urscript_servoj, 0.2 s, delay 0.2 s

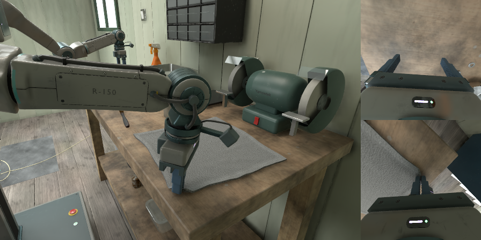R joints 1 64 70 67 -86 32, 416 -722 16, -6 6 -100, -77 -64 0, 4. L joints 42 22 63 17 -106 -10, 685 464 66, 0 0 -100, 0 -100 0, 110. Torso joints 847. Camera 230 -1034 327, 48 78 -40, 85 -53 -1
servoj([0.0149, 1.1084, 1.2175, 1.1735, -1.5012, 0.5548]) # right
rq_move(246) # right
servoj([0.7271, 0.3868, 1.0939, 0.2972, -1.8466, -0.1805]) # left
rq_move(0) # left
set_torso([0.847])

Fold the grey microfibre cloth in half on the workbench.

servoj([0.0743, 1.1062, 1.2905, 0.9549, -1.5963, 0.4078]) # right
rq_move(245) # right
